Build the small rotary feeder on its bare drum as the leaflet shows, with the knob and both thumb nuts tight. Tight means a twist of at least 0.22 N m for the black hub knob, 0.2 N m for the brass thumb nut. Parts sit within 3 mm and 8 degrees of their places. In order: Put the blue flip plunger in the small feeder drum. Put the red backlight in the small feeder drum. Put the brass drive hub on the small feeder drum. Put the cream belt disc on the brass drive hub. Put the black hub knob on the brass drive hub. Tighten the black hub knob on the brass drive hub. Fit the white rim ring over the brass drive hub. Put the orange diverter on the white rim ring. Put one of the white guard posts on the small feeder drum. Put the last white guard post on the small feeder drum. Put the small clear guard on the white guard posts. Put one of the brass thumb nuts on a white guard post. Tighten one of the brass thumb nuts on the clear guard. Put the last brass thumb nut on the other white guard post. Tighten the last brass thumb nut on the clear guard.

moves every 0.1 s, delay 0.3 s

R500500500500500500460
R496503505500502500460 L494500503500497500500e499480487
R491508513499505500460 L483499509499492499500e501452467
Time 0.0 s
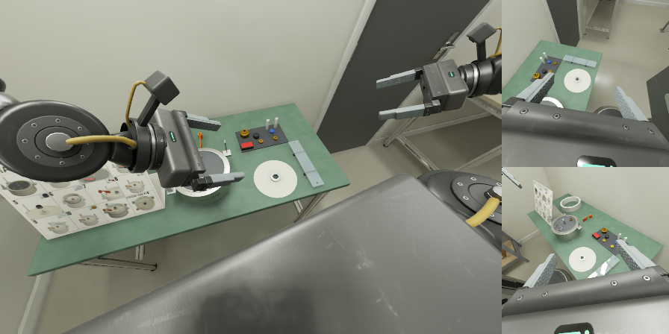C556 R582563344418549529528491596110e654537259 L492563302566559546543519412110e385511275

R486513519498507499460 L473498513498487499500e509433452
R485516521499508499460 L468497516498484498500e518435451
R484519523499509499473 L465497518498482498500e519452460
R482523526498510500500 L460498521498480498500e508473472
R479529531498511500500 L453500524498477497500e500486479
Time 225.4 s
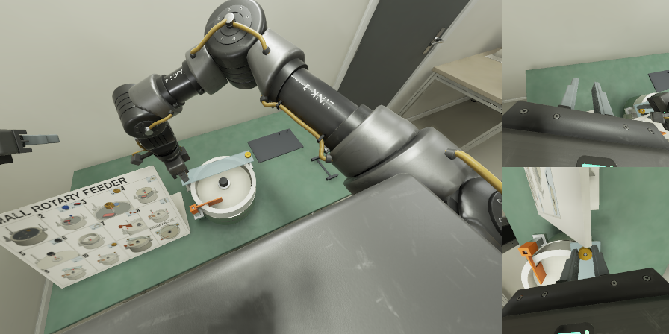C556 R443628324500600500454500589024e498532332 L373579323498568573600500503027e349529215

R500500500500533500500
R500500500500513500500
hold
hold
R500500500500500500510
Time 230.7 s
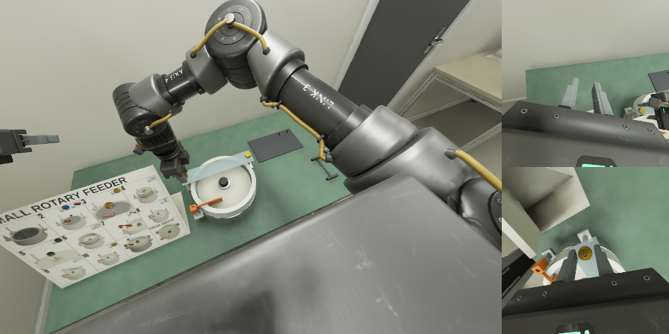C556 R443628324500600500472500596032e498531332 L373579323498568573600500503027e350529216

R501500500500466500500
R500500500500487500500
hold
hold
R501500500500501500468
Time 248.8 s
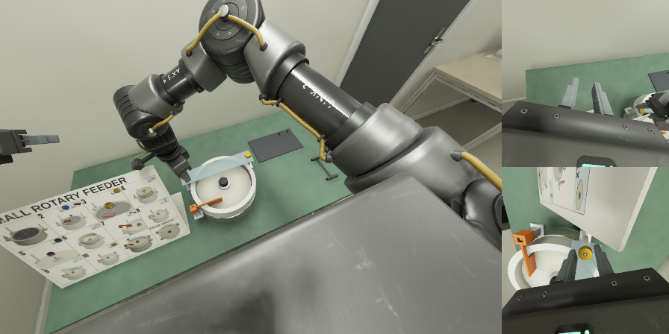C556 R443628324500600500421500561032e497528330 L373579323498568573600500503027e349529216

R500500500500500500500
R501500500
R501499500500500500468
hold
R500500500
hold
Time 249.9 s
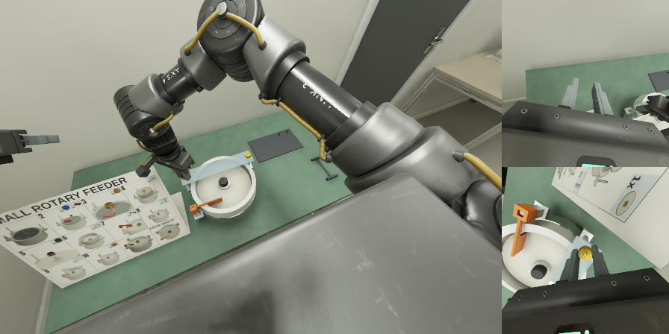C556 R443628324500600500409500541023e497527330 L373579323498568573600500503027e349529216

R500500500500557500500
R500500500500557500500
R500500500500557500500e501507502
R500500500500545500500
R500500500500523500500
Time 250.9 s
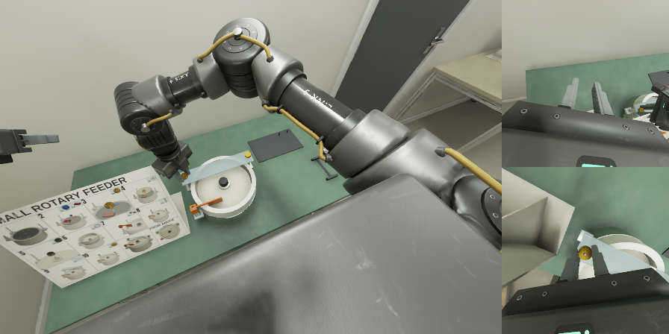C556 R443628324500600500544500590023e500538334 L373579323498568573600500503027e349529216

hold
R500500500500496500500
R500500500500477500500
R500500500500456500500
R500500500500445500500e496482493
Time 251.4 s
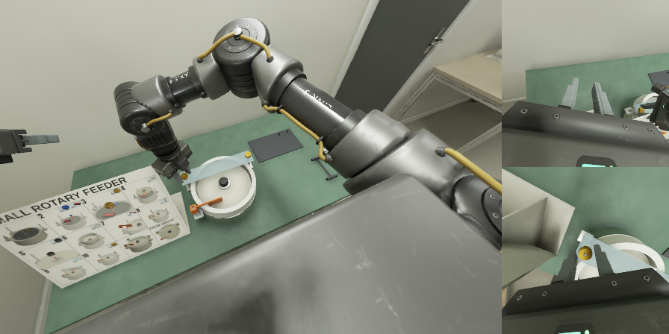C556 R443628324500600500543500590032e500538334 L373579323498568573600500503027e350529216

R500499500500443500500
R501499500500443500500
R501500500500443500500
R501500500500443500500e498492496
R500500500500447500500
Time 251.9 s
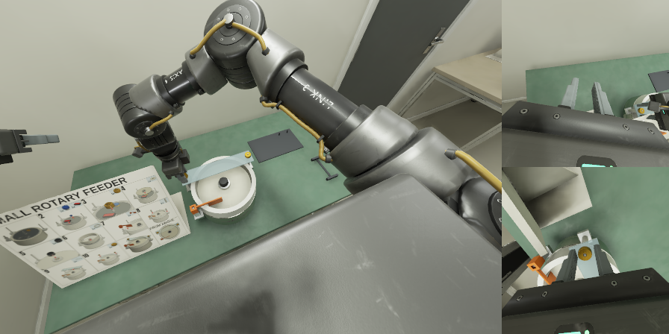C556 R443628324500600500462500592032e498531332 L373579323498568573600500503027e350529216

R500500500499466500500
R500499500500487500500
R500499500500498500500
hold
hold
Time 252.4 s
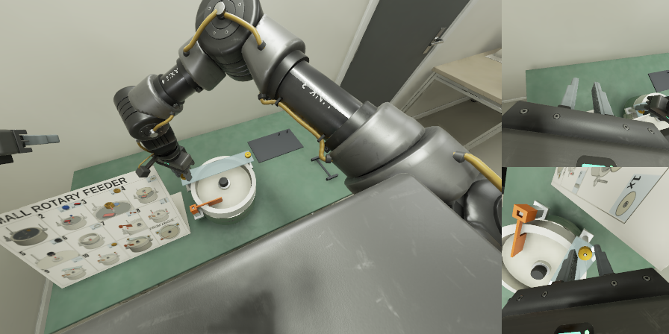C556 R443629324500600500406500535032e497527329 L373579323498568573600500503027e349529216

R501500500500500500468
hold
hold
hold
R500500500500504500500
R500500500500523500500
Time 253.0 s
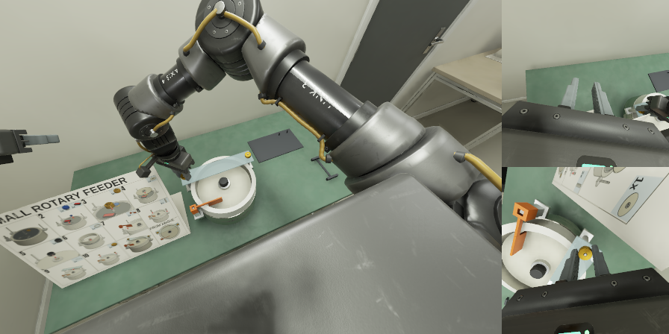C556 R443628324500600500406500534024e497526329 L373579323498568573600500503027e350529216

R500500500500544500500
R500500500500555500500
R500500500500557500500
R500500500500557500500
R500500500500558500500
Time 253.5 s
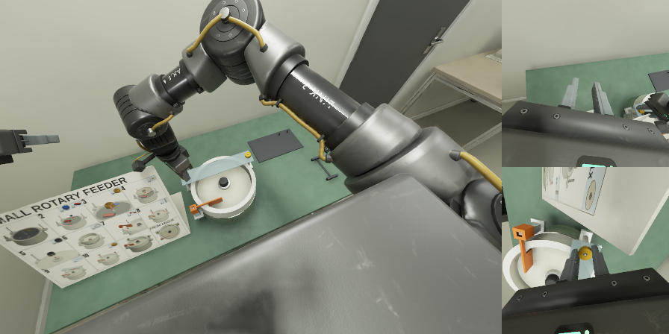C556 R443628324500600500429500570023e497529330 L373579323498568573600500503027e350529216

R500500500500557500500
R500500500500553500500e501507502
R500500500500534500500
hold
hold
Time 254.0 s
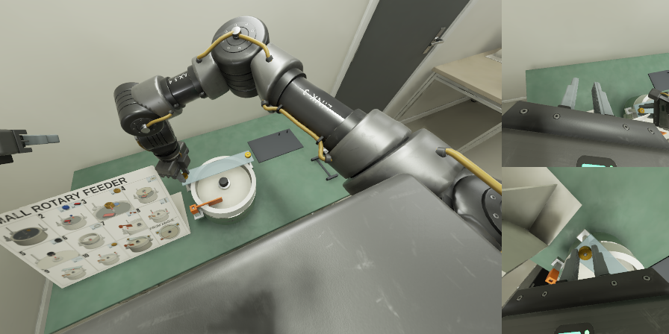C556 R443629324500600500525500597023e499537334 L373579323498568573600500503027e349529215

R500500500500500500500
hold
R500500500500500500510
R500500500500500500509
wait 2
R500500500500496500500
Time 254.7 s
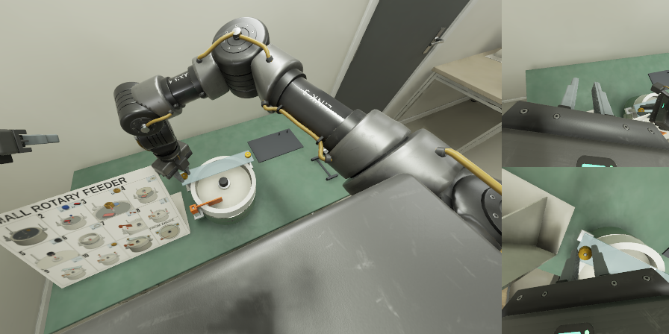C556 R443628324500600500544500590023e499537334 L373579323498568573600500503027e349529216

R500500500500477500500
R500499500500456500500
R501499500500445500500
R501499500500443500500e496483493
R500500500500443500500
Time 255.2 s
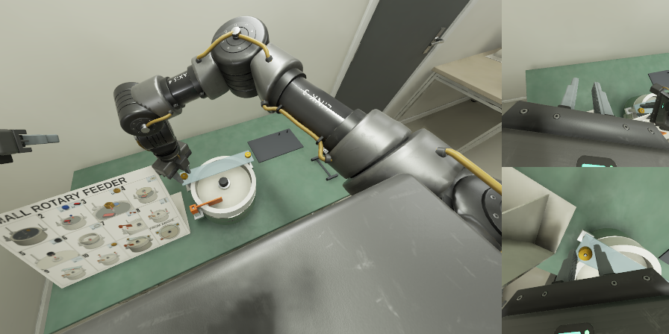C556 R443628324500600500531500595032e499537334 L373579323498568573600500503027e349529215

R500500500500443501500
R500500500500442501500e499490496
R501500500500447500500e500497499
R501500500500467500500
R500500500500487500500
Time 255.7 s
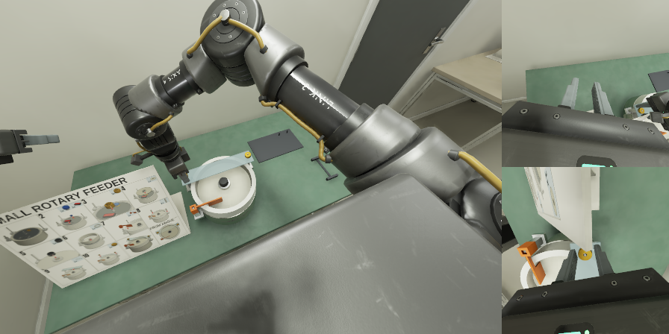C556 R443629324500600500435500576032e497529330 L373579323498568573600500503027e350529216

hold
hold
hold
R501500500499500500468
hold
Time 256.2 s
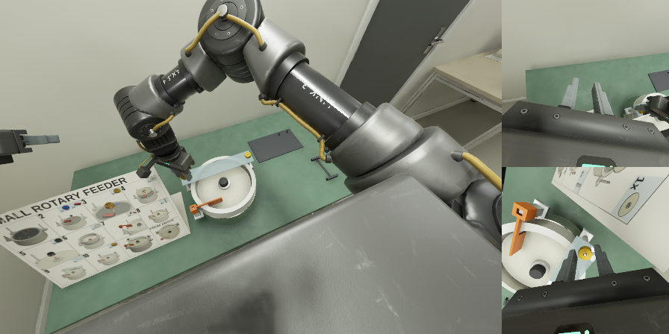C556 R443629324500600500406500534032e497528330 L373579323498568573600500503027e349529216

hold
hold
hold
hold
hold
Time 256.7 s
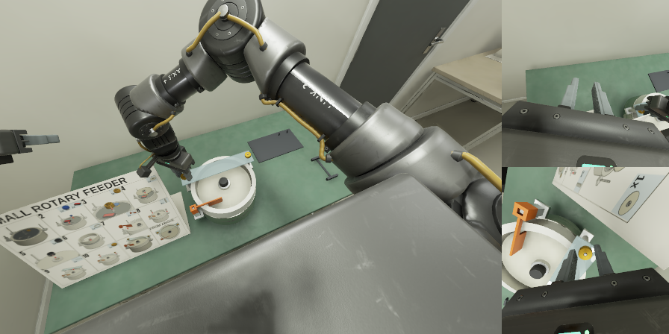C556 R443629324500600500406500534032e497528330 L373579323498568573600500503027e349529215

hold
R500499500500513500500
R500500500500535500500
R500500500500551500500
R500499500500557499500
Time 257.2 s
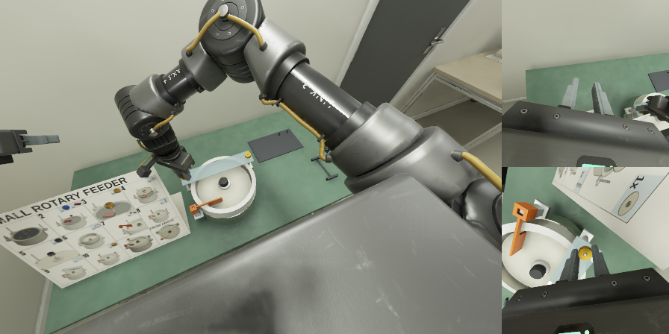C556 R443629324500600500407500536024e497528330 L373579323498568573600500503027e350529216

R500499500500557499500
R500499500500557500500
R500499500500558500500
R500499500500557500500e500506501
R500499500500545500500
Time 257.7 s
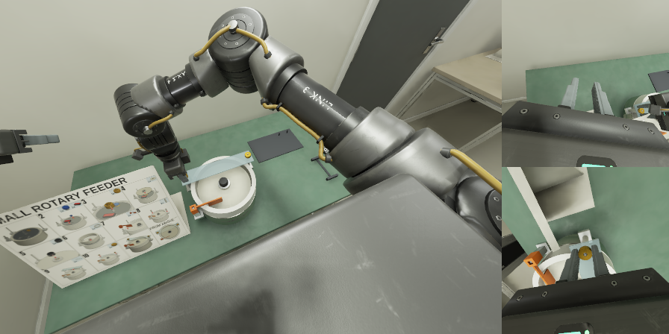C556 R443629324500600500473500596024e499534333 L373579323498568573600500503027e349529215

R500499500500523500500
hold
hold
hold
R500499500500500500510
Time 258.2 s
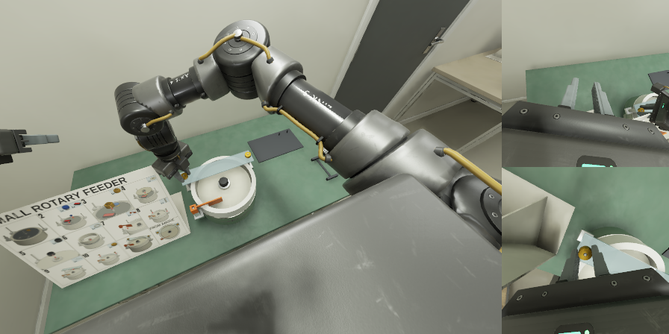C556 R443629324500600500544500590024e500538335 L373579323498568573600500503027e350529216

R500499500500500500509
hold
R500500500
R500500500500487500500
R500500500500465500500
R501500500500449500500
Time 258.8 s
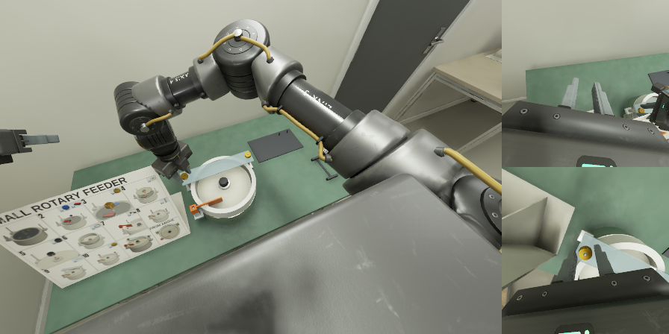C556 R443628324500600500544500590033e500538335 L373579323498568573600500503027e350529216

R501500500500444500500
R500500500500442500500e497481493
R500500499500443500500
R500499499500443500500
R500499500500443500500e499493497
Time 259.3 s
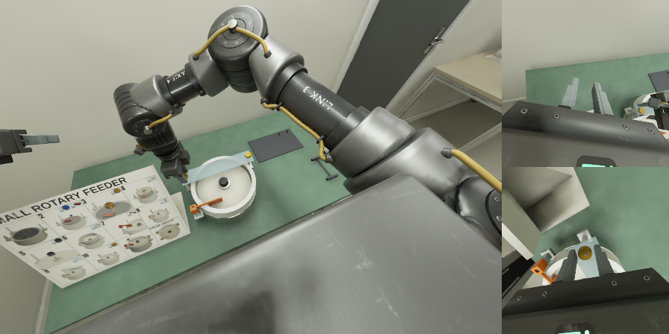C556 R443629324500600500472500596033e499534333 L373579323498568573600500503027e349529216

R500500501500455500500
R501501500499478500500
R501500500
hold
R500500500500500500500
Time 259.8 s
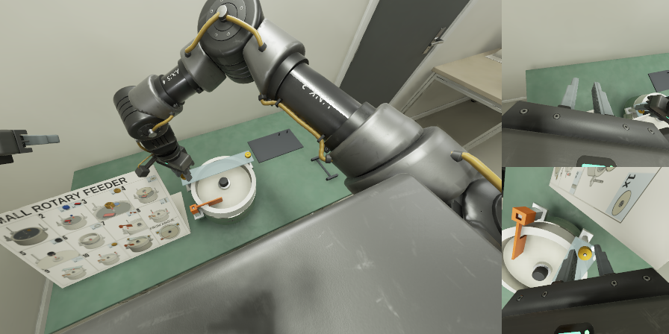C556 R443629324500600501407500536033e497528330 L373579323498568573600500503027e349529216

R500500500500500500467
hold
hold
hold
R500500500500512500500
R500500500500535500500
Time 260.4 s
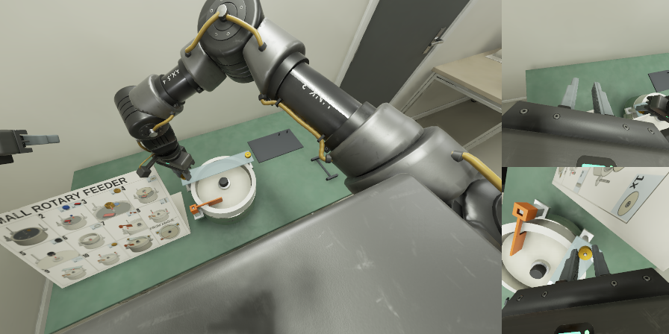C556 R443629324500600500406500535024e497528330 L373579323498568573600500503027e349529216

R500500500500551500500
R500500500500556500500
R500499500500557500500
R500499500500558500500
R500499500500557500500
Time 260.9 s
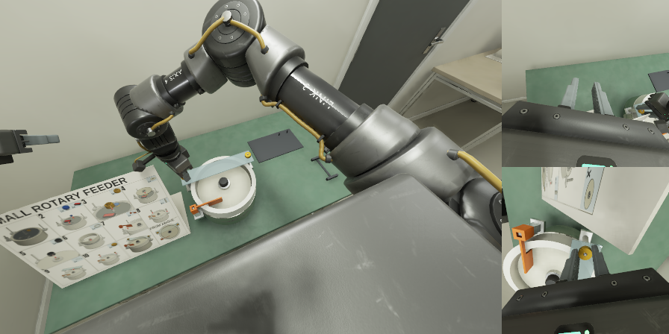C556 R443629324500600500429500571024e498531332 L373579323498568573600500503027e349529215

R500499500500557500500e501507502
R500499500500545500500
R500499500500523500500
R500499500500507500500
hold
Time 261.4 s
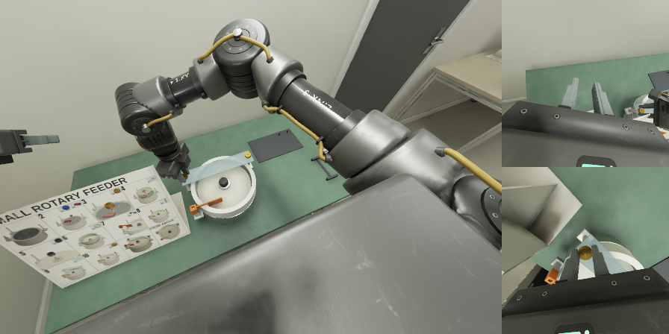C556 R443629324500600500524500597024e500538334 L373579323498568573600500503027e349529215

hold
R500499501500500500510
R500499501500500500509
hold
hold
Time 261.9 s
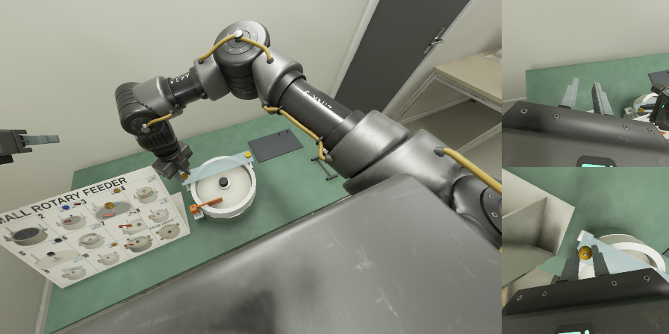C556 R443629324500600500544500590024e500539335 L373579323498568573600500503027e349529216

R500500499500487500500
R500500499500465500500e496489495
R500500500500449500500
R501500500500443500500
R501500499500443500500
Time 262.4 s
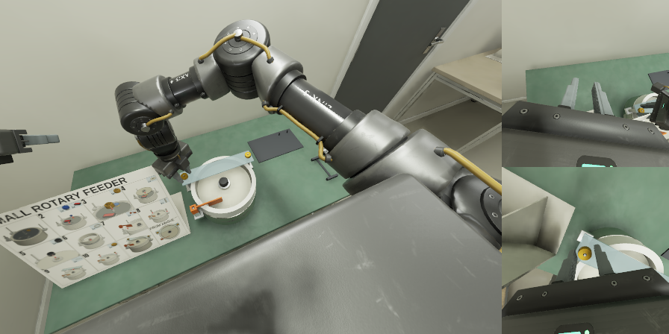C556 R443629324500600500538500593033e500538334 L373579323498568573600500503027e349529215

R500500500500443500500
R500500500500444500500
R500499500500443500500e498490495
R500499500500455500500
R501500500500477500500
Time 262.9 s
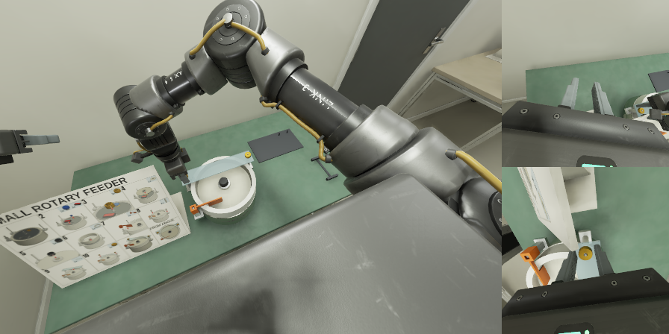C556 R443629324500600500443500583033e498530331 L373579323498568573600500503027e349529216

hold
hold
hold
R500500500499500500467
hold
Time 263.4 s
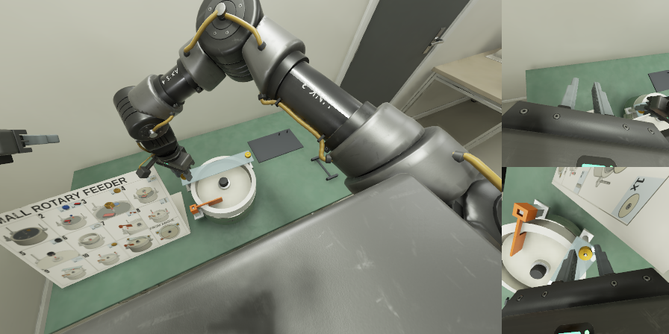C556 R443629324500600500406500535033e497527329 L373579323498568573600500503027e349529216

R500500500500500500500
hold
hold
hold
R500500500500512500500
R500500500500535500500
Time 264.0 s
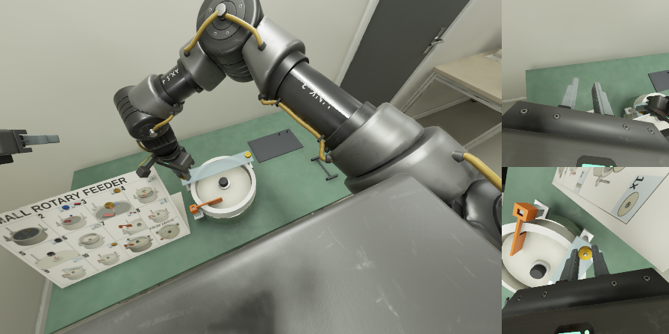C556 R443629324500600500406500535023e497527329 L373579323498568573600500503027e349529216

R500500500500551500500
R500500500500556500500
R500500500500557500500
R500500500500557500500
R500500500500558500500
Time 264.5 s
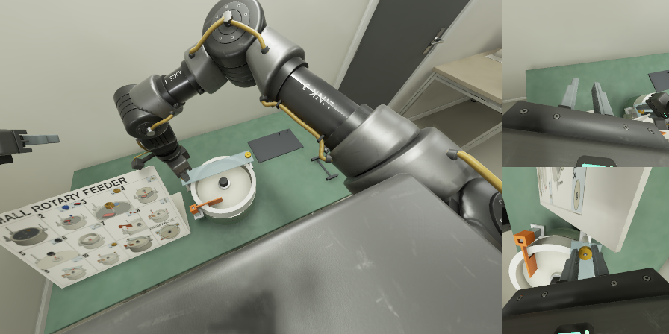C556 R443629324500600500436500577023e498530331 L373579323498568573600500503027e349529215

R500500500500557500500e502508503
R500500500500545500500
R500500500500523500500
hold
hold
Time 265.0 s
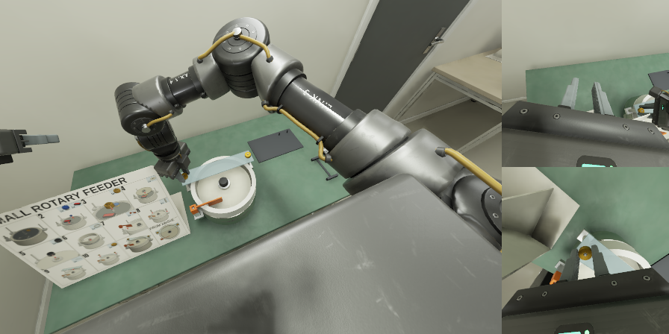C556 R443629324500600500533500594023e500537334 L373579323498568573600500503027e349529215

R500500500500500500510
R500500500500500500509
hold
hold
R500499500500496500500
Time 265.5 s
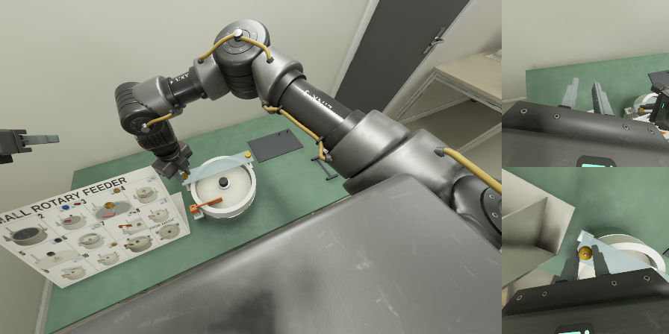C556 R443629324500600500544500590032e500538335 L373579323498568573600500503027e349529216

R500499500500476500500e497490496
R501500500500456500500
R501500500500445500500
R500500500500443500500
R500500500500443500500
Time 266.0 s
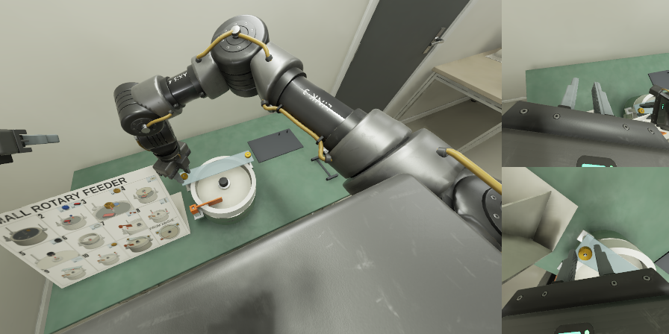C556 R443629324500600500523500597032e499537334 L373579323498568573600500503027e349529215

R500500500500443500500
R501499500500443500500
R501499500500447500500e499493497
R500500500500466500500
R500500500
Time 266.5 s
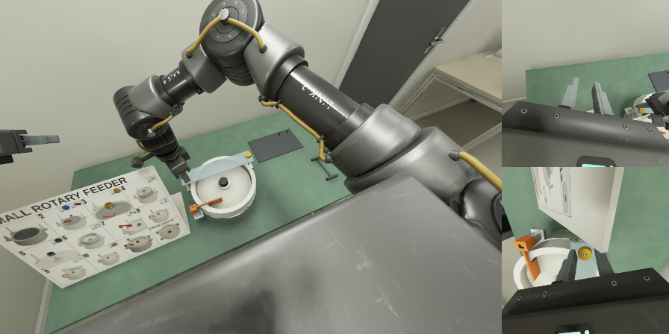C556 R443629324500600500428500569032e497529330 L373579323498568573600500503027e349529216

hold
hold
hold
R500500500500500500468
hold
hold
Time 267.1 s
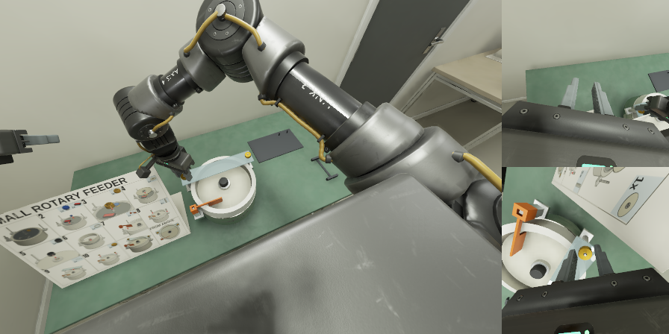C556 R443629324500600500406500535032e497527329 L373579323498568573600500503027e349529216

hold
hold
hold
R500500500500512501500
R500500500500534501500
R500500500500551501500
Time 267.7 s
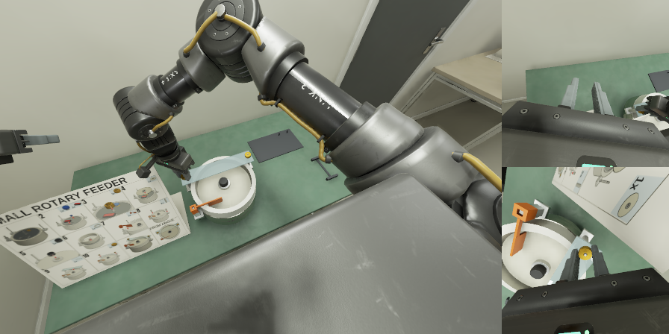C556 R443629324500600500406500535023e497527329 L373579323498568573600500503027e349529216

R500500500500557500500
R500500500500558500500
R500500500500557500500
R500500500500557500500
R500500500500558500500e502509503
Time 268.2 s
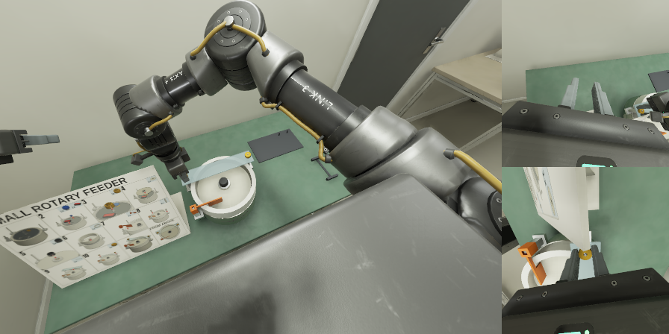C556 R443629324500600500454500589023e498532332 L373579323498568573600500503027e349529215

R500500500500545500500e500501500
R500500500500523500500
hold
hold
hold
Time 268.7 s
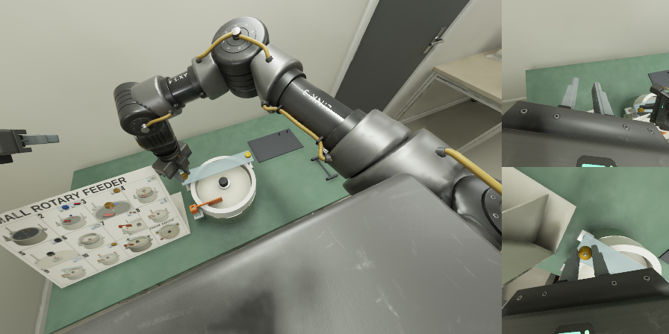C556 R443629324500600500542500591023e499537334 L373579323498568573600500503027e349529216

R500500500500500500510
R500500500500500500509
hold
hold
R500500500500487500500
R500500500500465500500
